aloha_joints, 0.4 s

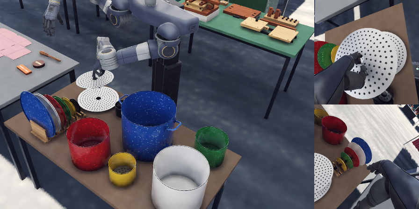R joints 88 97 -65 91 112 -89 -26, 403 -404 521, -12 -8 -99, 81 57 -14, 96, tips 15 -12 123, 21 106 124, 4 106 125, -13 107 122, -28 104 102. L joints -32 78 -101 77 72 -79 67, 223 -194 232, -30 40 -87, -65 58 49, 31, tips 23 -76 100, 24 -132 108, 4 -112 125, -10 -38 59, -21 -37 54. Torso joints 669. Base. Camera 1007 1223 1345, -50 -58 -64, -78 62 5
[-0.555, 1.369, -1.755, 1.337, 1.253, -1.373, 1.174, 0.33, 0.023, -0.076, 0.100, 0.024, -0.132, 0.108, 0.004, -0.112, 0.125, -0.010, -0.038, 0.059, -0.021, -0.037, 0.054, 1.539, 1.700, -1.130, 1.584, 1.951, -1.556, -0.453, 1.00, 0.015, -0.012, 0.123, 0.021, 0.106, 0.124, 0.004, 0.106, 0.125, -0.013, 0.107, 0.122, -0.028, 0.104, 0.102, 0.669, 0.000, 0.000, 0.000]

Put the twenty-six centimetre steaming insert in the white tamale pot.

[-0.240, 1.477, -1.723, 1.622, 1.323, -1.449, 1.150, 0.29, 0.023, -0.076, 0.100, 0.034, -0.140, 0.099, -0.002, -0.096, 0.126, -0.010, -0.038, 0.059, -0.020, -0.038, 0.054, 1.540, 1.700, -1.128, 1.583, 1.952, -1.558, -0.454, 1.00, 0.015, -0.012, 0.123, 0.021, 0.106, 0.124, 0.004, 0.106, 0.125, -0.013, 0.107, 0.122, -0.028, 0.104, 0.102, 0.669, 0.000, 0.000, 0.000]
